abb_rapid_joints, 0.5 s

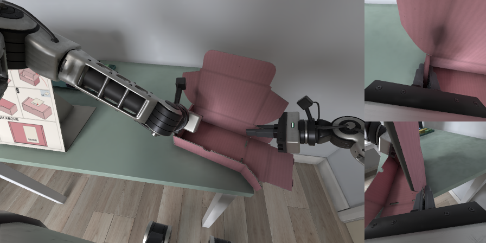R joints 31 53 -46 98 -66 48 -69, 449 -128 35, 20 87 -46, 98 -22 1, 2. L joints 94 28 -124 119 -156 64 -78, 472 69 36, 71 -15 -69, -26 -96 -7, 10. Torso joints 324. Base. Head 12 50. Camera 113 16 433, 63 13 -76, 21 -98 0
T_ROB_R: MoveAbsJ [30.9,52.6,-46.2,97.8,-66.4,48.5,-69.2], vmax, fine, tool0;
T_ROB_R: g_MoveTo 2.5;
T_ROB_L: MoveAbsJ [93.9,28.1,-123.9,118.8,-156.0,64.2,-77.9], vmax, fine, tool0;
T_ROB_L: g_MoveTo 9.7;
Set_torso [324.3];
Set_base [0.0,0.0,0.0];
Set_head [12.0,50.0];

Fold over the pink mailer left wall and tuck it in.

T_ROB_R: MoveAbsJ [31.3,52.5,-46.5,97.6,-66.5,49.5,-69.1], vmax, fine, tool0;
T_ROB_R: g_MoveTo 0.0;
T_ROB_L: MoveAbsJ [91.7,25.5,-125.6,117.0,-157.8,67.9,-77.3], vmax, fine, tool0;
T_ROB_L: g_MoveTo 23.9;
Set_torso [322.5];
Set_base [0.1,-0.1,0.0];
Set_head [12.1,50.0];
